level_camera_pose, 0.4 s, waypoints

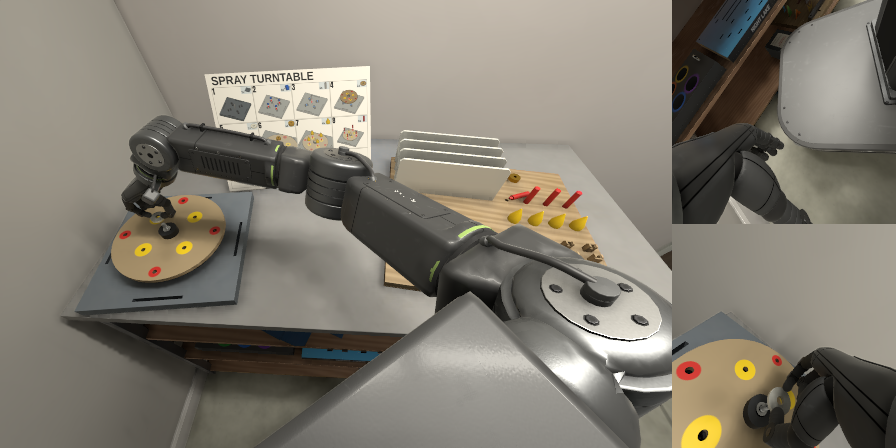R -377 436 361, 1 100 -1, -100 1 6, 12, tips 15 21 91, 15 55 92, 5 38 53, -9 35 47, -18 35 43. L -247 945 -163, -14 89 -44, -27 -46 -84, 81, tips 13 10 103, 18 -89 104, 3 -90 105, -11 -90 102, -24 -88 86. Base. Head -32 52. Camera 1376, 0 79 62, 100 0 0
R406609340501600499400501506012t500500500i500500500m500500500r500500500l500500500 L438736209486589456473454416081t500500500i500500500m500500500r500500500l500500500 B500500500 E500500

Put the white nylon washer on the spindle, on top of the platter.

R405611340500600500400500505000t500509497i501490496l501499501 L439736209486588455474453416081
